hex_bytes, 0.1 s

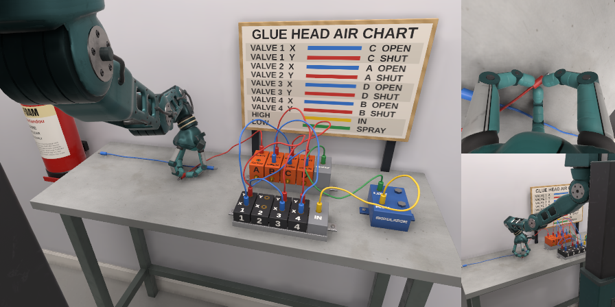R -177 532 822, -25 90 -37, -97 -23 10, 15, tips 0 -15 135, 14 8 135, -13 7 135. Base. Camera 534, -3 48 87, 100 5 0

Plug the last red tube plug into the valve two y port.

7FC803804800800800EAB8007E6800800800800800800800800800800
